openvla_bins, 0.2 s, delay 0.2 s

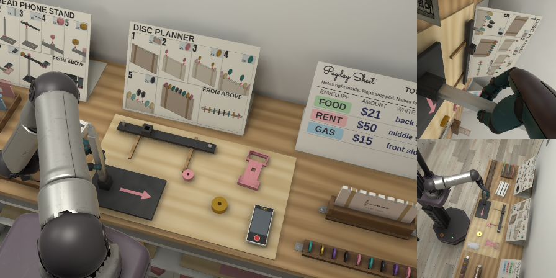R -310 66 1440, 88 42 22, 23 -79 56, 14, tips 13 32 124, 23 60 125, 8 61 125, -10 43 56, -22 42 51. Base. Camera 1359, 3 -58 -81

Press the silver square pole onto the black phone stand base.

129 125 124 128 128 128 0 128 128 128 128 128 128 128 128 128 128 128 128 128 128 128 128 128 128
